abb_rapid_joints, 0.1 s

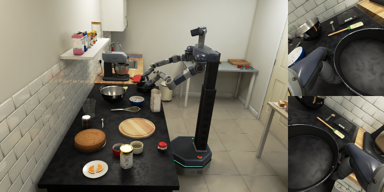R joints 63 72 -101 74 87 -36 2, 576 -312 54, -2 20 -98, 99 16 1, 50, tips 11 2 124, 13 92 125, 6 44 72, -10 40 65, -21 39 58. L joints -3 56 -78 71 18 -77 93, 539 -97 52, 5 -20 -98, -97 -25 1, 73, tips 9 -2 124, 19 -92 125, 4 -88 125, -12 -89 122, -28 -91 109. Torso joints 695. Base. Camera 632 2154 948, -2 -92 -40, -100 1 3
T_ROB_R: MoveAbsJ [63.4,72.2,-101.2,73.7,86.5,-36.3,1.9], vmax, fine, tool0;
T_ROB_R: g_MoveTo 50.3;
T_ROB_R: Set_thumb [10.7,2.4,123.7];
T_ROB_R: Set_index [12.8,91.7,124.5];
T_ROB_R: Set_middle [6.4,43.9,72.4];
T_ROB_R: Set_ring [-9.8,40.4,64.6];
T_ROB_R: Set_little [-21.3,39.2,58.5];
T_ROB_L: MoveAbsJ [-2.7,56.1,-77.6,71.1,17.5,-77.0,93.4], vmax, fine, tool0;
T_ROB_L: g_MoveTo 73.1;
T_ROB_L: Set_thumb [9.4,-2.4,123.9];
T_ROB_L: Set_index [19.0,-92.5,125.1];
T_ROB_L: Set_middle [4.1,-88.5,125.3];
T_ROB_L: Set_ring [-12.4,-88.8,121.6];
T_ROB_L: Set_little [-27.6,-90.8,108.7];
Set_torso [695.1];
Set_base [0.0,0.0,0.0];

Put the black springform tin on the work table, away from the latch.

T_ROB_R: MoveAbsJ [63.1,71.8,-101.3,73.6,86.8,-36.4,1.5], vmax, fine, tool0;
T_ROB_R: g_MoveTo 35.3;
T_ROB_R: Set_thumb [15.3,5.4,124.3];
T_ROB_R: Set_index [15.4,86.9,126.1];
T_ROB_R: Set_middle [6.4,43.9,72.3];
T_ROB_R: Set_ring [-9.9,40.5,64.4];
T_ROB_R: Set_little [-21.5,39.2,58.9];
T_ROB_L: MoveAbsJ [-2.9,56.0,-77.6,70.9,17.6,-76.5,93.4], vmax, fine, tool0;
T_ROB_L: g_MoveTo 58.0;
T_ROB_L: Set_thumb [15.2,-5.3,124.8];
T_ROB_L: Set_index [20.9,-88.6,125.6];
T_ROB_L: Set_middle [4.1,-87.9,125.3];
T_ROB_L: Set_ring [-12.4,-88.7,121.6];
T_ROB_L: Set_little [-27.5,-90.9,108.9];
Set_base [0.0,-0.1,0.0];
